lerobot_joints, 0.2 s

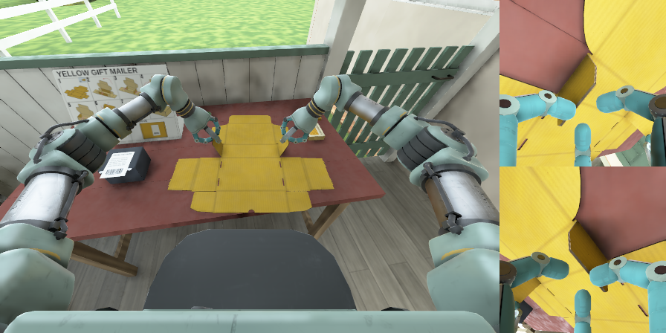R joints 81 33 -76 71 -108 88 -12, 628 -139 73, 11 46 -88, -92 -29 -27, 27, tips 0 -24 133, 14 8 127, -21 12 133. L joints 79 32 -72 72 -112 90 -11, 626 136 73, 12 -46 -88, 92 -28 27, 27, tips 0 24 133, 14 -8 127, -21 -12 132. Torso joints 258. Base. Head 0 49. Camera 99 3 512, 66 0 -75, 0 -100 0
{"right_j1.pos": 80.6, "right_j2.pos": 32.8, "right_j3.pos": -75.8, "right_j4.pos": 70.5, "right_j5.pos": -107.9, "right_j6.pos": 88.1, "right_j7.pos": -12.3, "right_grip.pos": 19, "right_thumb_x.pos": 0.0, "right_thumb_y.pos": -24.3, "right_thumb_z.pos": 132.6, "right_index_x.pos": 14.4, "right_index_y.pos": 8.3, "right_index_z.pos": 127.3, "right_middle_x.pos": -20.5, "right_middle_y.pos": 11.9, "right_middle_z.pos": 132.6, "left_j1.pos": 78.8, "left_j2.pos": 32.1, "left_j3.pos": -72.3, "left_j4.pos": 71.9, "left_j5.pos": -112.0, "left_j6.pos": 90.2, "left_j7.pos": -10.7, "left_grip.pos": 19, "left_thumb_x.pos": 0.0, "left_thumb_y.pos": 24.2, "left_thumb_z.pos": 132.6, "left_index_x.pos": 14.3, "left_index_y.pos": -8.3, "left_index_z.pos": 127.3, "left_middle_x.pos": -20.6, "left_middle_y.pos": -11.9, "left_middle_z.pos": 132.5, "t1.pos": 258.1, "forward.pos": 0.0, "left.pos": 0.0, "turn_left.pos": 0.0, "pan.pos": 0.0, "tilt.pos": 48.8}

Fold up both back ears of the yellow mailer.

{"right_j1.pos": 80.9, "right_j2.pos": 28.5, "right_j3.pos": -76.6, "right_j4.pos": 71.0, "right_j5.pos": -110.0, "right_j6.pos": 87.0, "right_j7.pos": -7.0, "right_grip.pos": 19, "right_thumb_x.pos": 0.0, "right_thumb_y.pos": -25.1, "right_thumb_z.pos": 132.7, "right_index_x.pos": 14.6, "right_index_y.pos": 9.9, "right_index_z.pos": 131.3, "right_middle_x.pos": -20.5, "right_middle_y.pos": 12.1, "right_middle_z.pos": 132.7, "left_j1.pos": 78.5, "left_j2.pos": 27.7, "left_j3.pos": -72.0, "left_j4.pos": 72.2, "left_j5.pos": -115.1, "left_j6.pos": 89.8, "left_j7.pos": -5.7, "left_grip.pos": 19, "left_thumb_x.pos": 0.0, "left_thumb_y.pos": 24.0, "left_thumb_z.pos": 132.2, "left_index_x.pos": 14.4, "left_index_y.pos": -9.9, "left_index_z.pos": 131.3, "left_middle_x.pos": -20.3, "left_middle_y.pos": -12.4, "left_middle_z.pos": 132.4, "t1.pos": 258.0, "forward.pos": 0.0, "left.pos": 0.0, "turn_left.pos": 0.0, "pan.pos": 0.0, "tilt.pos": 48.7}
